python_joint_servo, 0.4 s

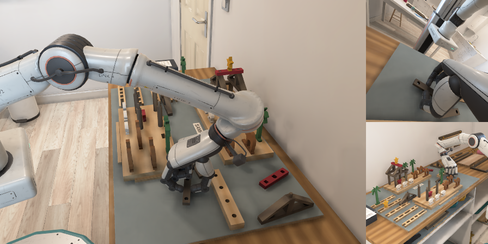R joints 30 61 52 -46 133 135, 558 -306 25, -1 1 -100, -83 56 2, 5, tips 25 47 154, 26 84 156, 9 64 89, -15 61 80, -31 60 72. Torso joints 501. Base. Camera 280 -807 630, 40 74 -54, 88 -48 -1
arm.servo_j([0.529, 1.064, 0.906, -0.811, 2.313, 2.352])
arm.gripper.move(0.005)
arm.move_thumb(0.025, 0.047, 0.154)
arm.move_index(0.026, 0.084, 0.156)
arm.move_middle(0.009, 0.064, 0.089)
arm.move_ring(-0.015, 0.061, 0.080)
arm.move_little(-0.031, 0.060, 0.072)
torso.move(0.501)
base.move(0.000, 0.000, 0.000)

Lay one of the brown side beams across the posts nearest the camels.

arm.servo_j([0.493, 0.944, 0.902, -1.033, 2.569, 2.117])
arm.gripper.move(0.000)
arm.move_thumb(0.025, 0.052, 0.152)
arm.move_index(0.027, 0.079, 0.154)
arm.move_ring(-0.015, 0.062, 0.079)
